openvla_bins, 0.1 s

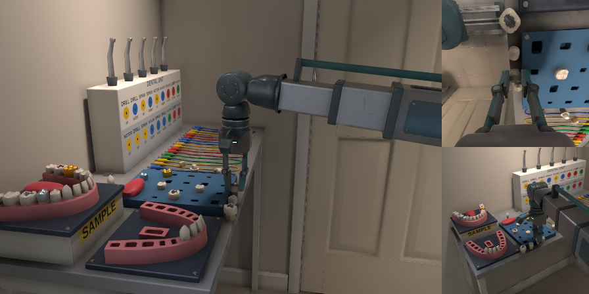R 33 86 863, 0 96 29, -98 -6 19, 20. Base. Camera 1241, -1 -96 -30

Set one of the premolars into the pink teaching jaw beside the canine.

125 117 117 128 141 132 49 128 128 128
